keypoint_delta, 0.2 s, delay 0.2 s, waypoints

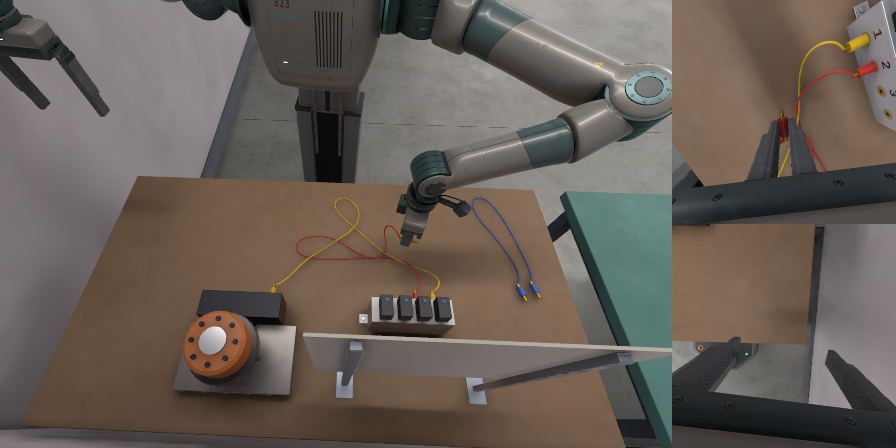R -559 448 568, 0 100 0, -99 0 16, 128. L 189 729 403, 1 100 0, -33 1 -94, 14. Base. Camera 817, 1 85 52, 100 -1 0

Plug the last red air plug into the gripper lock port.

R500500501500499499500500499 L361490481496500515500500481 B500500500
